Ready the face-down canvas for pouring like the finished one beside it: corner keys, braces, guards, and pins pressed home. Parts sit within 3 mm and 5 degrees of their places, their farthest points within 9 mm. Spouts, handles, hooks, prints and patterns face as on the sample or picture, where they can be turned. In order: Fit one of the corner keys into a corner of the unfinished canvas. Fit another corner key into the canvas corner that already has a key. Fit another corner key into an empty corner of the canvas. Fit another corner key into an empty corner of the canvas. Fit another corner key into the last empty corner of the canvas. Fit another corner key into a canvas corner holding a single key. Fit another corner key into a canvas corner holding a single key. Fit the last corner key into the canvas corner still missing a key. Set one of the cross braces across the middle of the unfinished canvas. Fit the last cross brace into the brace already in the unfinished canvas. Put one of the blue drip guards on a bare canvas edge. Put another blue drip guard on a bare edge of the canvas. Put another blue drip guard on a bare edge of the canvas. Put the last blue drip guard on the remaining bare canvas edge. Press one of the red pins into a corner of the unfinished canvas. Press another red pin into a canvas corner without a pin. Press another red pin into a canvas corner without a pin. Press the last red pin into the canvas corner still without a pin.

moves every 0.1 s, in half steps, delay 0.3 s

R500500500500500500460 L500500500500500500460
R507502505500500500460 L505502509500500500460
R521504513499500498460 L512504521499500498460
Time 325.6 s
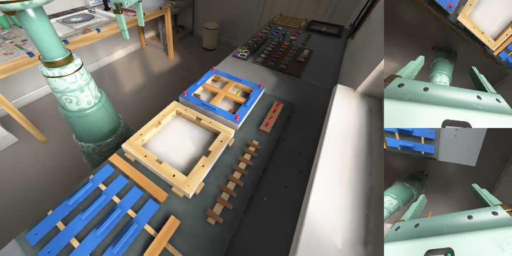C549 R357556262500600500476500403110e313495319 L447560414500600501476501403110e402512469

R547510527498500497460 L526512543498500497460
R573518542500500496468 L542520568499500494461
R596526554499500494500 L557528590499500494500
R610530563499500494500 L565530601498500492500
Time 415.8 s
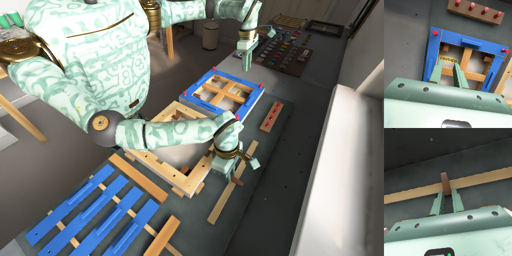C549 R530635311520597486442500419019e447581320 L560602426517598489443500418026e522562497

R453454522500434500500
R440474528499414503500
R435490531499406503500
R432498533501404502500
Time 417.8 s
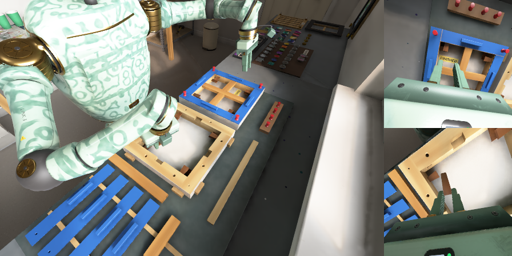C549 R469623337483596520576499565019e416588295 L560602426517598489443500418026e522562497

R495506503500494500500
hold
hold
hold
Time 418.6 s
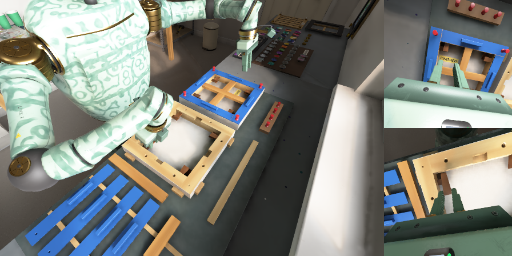C549 R464625339478596516558499581019e415585294 L560602426517598489443500417026e522562497

R487512509
R485504510
R483500511
R484498513
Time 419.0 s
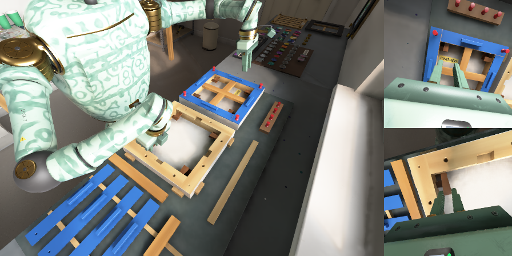C549 R462630339478596516557499582019e414589295 L560602426517598489443500418026e522562497

R490498508
R497500504
hold
R498500501503500501510
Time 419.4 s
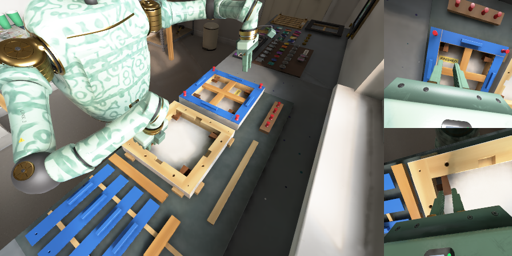C549 R461631341479597515557500582019e413590295 L560603426517598489444500417026e522562497

R497498502503500501504
hold
hold
hold
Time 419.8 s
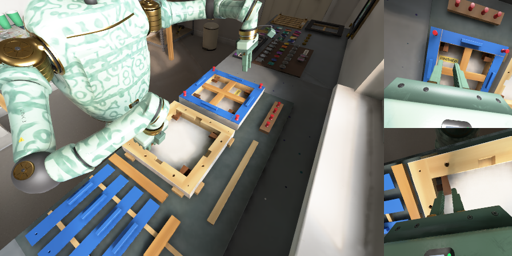C549 R461631341478596517557499582019e413590295 L560602426517598489443500418026e522562497

hold
hold
R500500500
R502500499
R507500496
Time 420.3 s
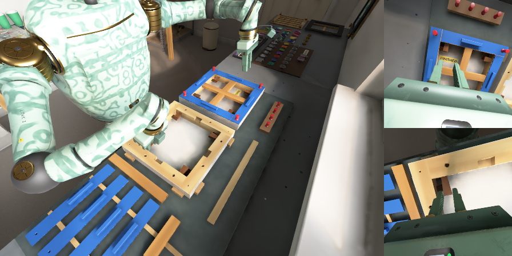C549 R460631341478596517557499582023e412590295 L560602426517598489443500418026e522562497

R515498490
R517498486
R518500488498502501500
R511500491
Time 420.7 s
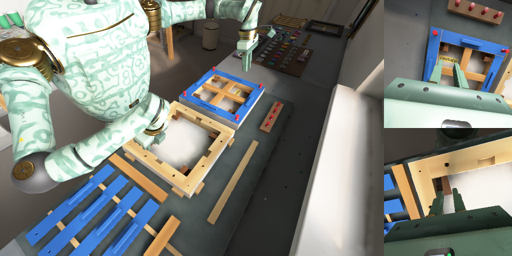C549 R461631341478596517557499582023e413590295 L560602426517598489443500418026e522562497

hold
hold
R498498501499500498477
hold
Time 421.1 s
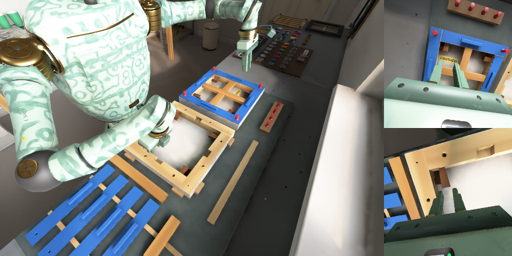C549 R465631338477596517558500581023e415589295 L560602426517598489443500417026e522562497

hold
hold
R498500501
R492500507
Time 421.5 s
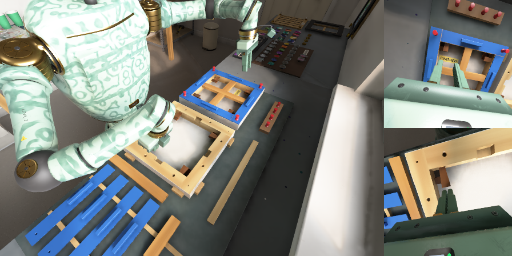C549 R464631338478596516558500581000e415589295 L560602426517598489443500418026e522562497

R485498510
R481498515
R477498517
R473500522
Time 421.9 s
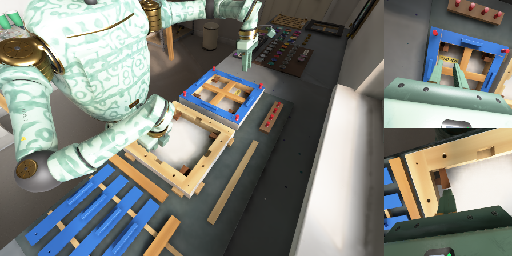C549 R464631339478596516558500581000e414589295 L560602426517598489443500418026e522562497

R470500524
R477500520
hold
R484500516
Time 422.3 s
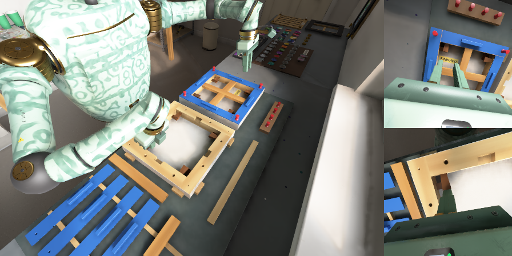C549 R461630340479597515558500581000e413589294 L560603425517598489444500417026e522562497

hold
R484502513
R493502508
R503498501e506506506
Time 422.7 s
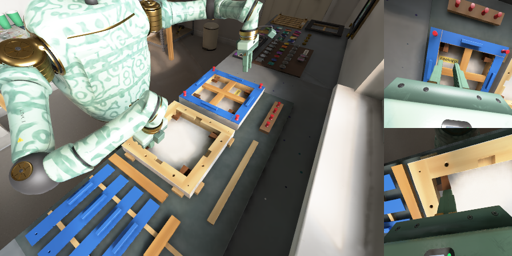C549 R461630341480597514558500581000e412589294 L561603425517598489444500417026e522562497

R505482497
R507466492502502503500
R505458479500510500500
R501460461499518498540
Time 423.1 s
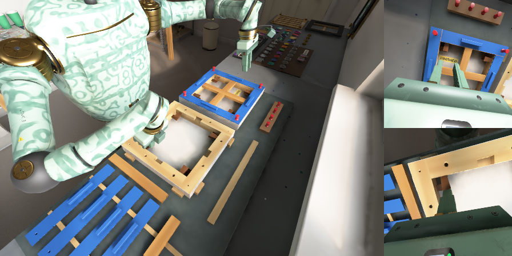C549 R461630341479596516558500581000e413589295 L560602426517598489443500418026e522562497

R499472428495534496540
R498488398494548494532
R499498379493556495500
R500500372491560496500
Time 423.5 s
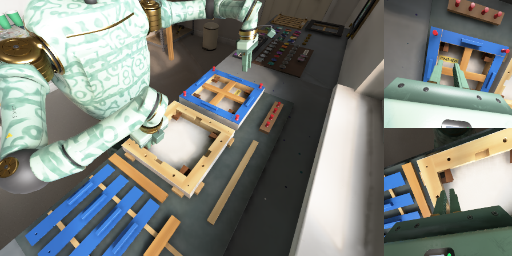C549 R462622335481597517565500576025e412583292 L560602426517598489443500418026e522562497

R501500369488562495500e449496487
R500500368488562495500e458498491
R499500366489562497500e472494495
R499498366488562500500e485490497
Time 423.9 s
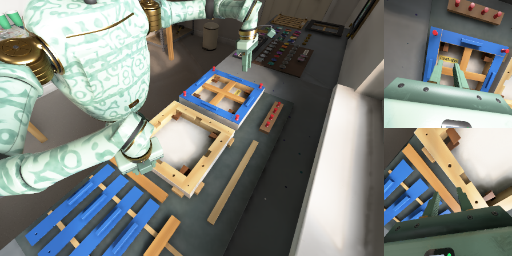C549 R462621309491598517590501543042e399580287 L560602426517598489443500418026e522562497

R497498367487562501500
R497500367487562501500
R498500364488562502500
R498500368489560504500
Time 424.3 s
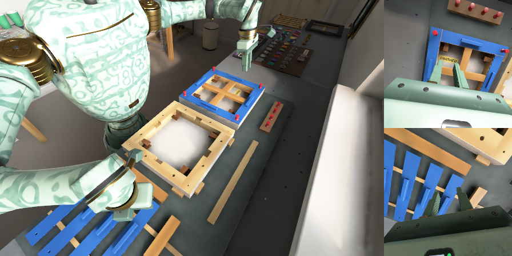C549 R462621282499599512600501500042e393579286 L560602426517598489443500417026e522562497

R498508385489554504500
R497518403489544504500
R498526439492528502500
R500528470496514500500
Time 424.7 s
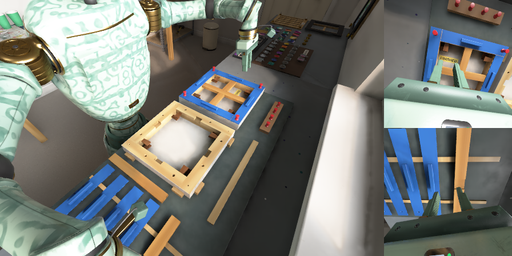C549 R461622254500600506590503457042e398577286 L560602426517598489443500417026e522562497

R502518492
R502506499
hold
R500500500498500501500
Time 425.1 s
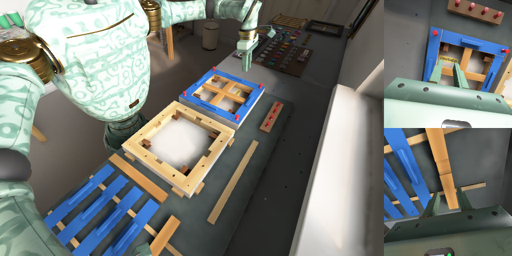C549 R460627243499600502581502441042e405576288 L560602426517598489443500418026e522562497

hold
hold
R508500514
R518504529
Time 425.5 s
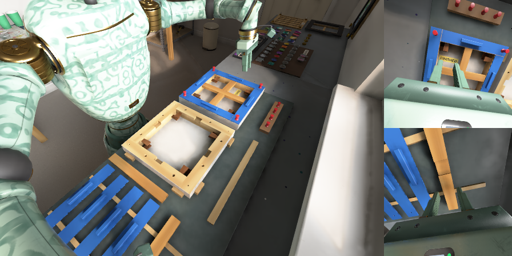C549 R461628243499600501581502442042e406577288 L560602426517598489443500417026e522562497

R530510545
R536514553
R530518543
R517524527502498499500
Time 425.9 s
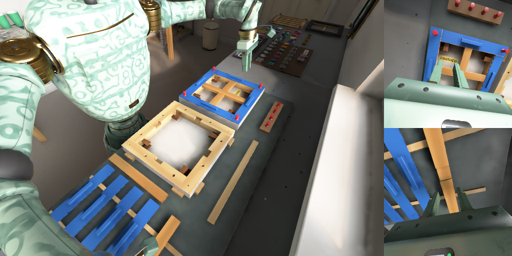C549 R463628247499600501581502442042e406577288 L560602426517598489443500417026e522562497

R507526512
R502522503
R500512500
hold
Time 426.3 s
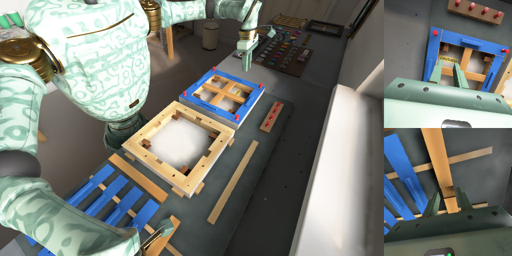C549 R469633254499600502582502442042e407580289 L560602426517598489443500418026e522562497

hold
R497500499500500500460
hold
hold
